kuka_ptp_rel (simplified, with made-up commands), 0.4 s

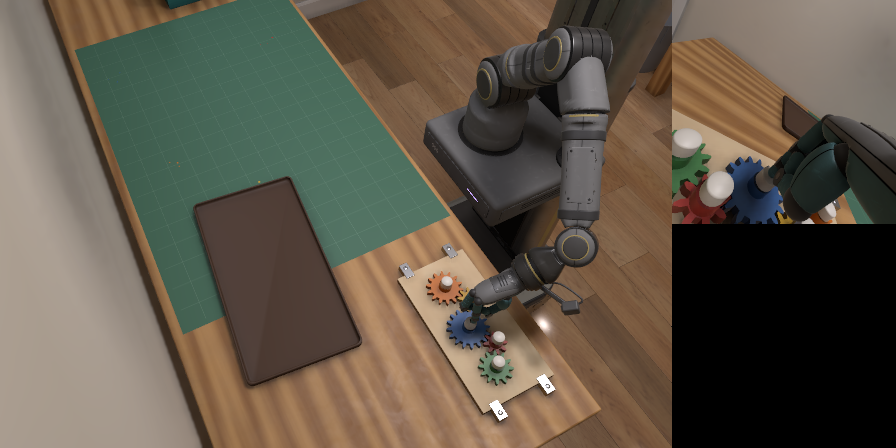R joints -80 33 -16 95 125 -56 -58, 379 388 59, 29 4 -96, 91 -31 27, 0, tips 18 37 68, 15 39 104, 5 36 63. Torso joints 447. Base. Camera 784 670 1010, -24 -50 -83, -89 45 -1

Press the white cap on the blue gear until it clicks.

PTP_REL {A1 -0.80, A2 -1.40, A3 -0.76, A4 -1.13, A5 1.50, A6 -1.42, A7 -2.61}
SET_index({index_x 0.3, index_y 1.6, index_z 0.5})
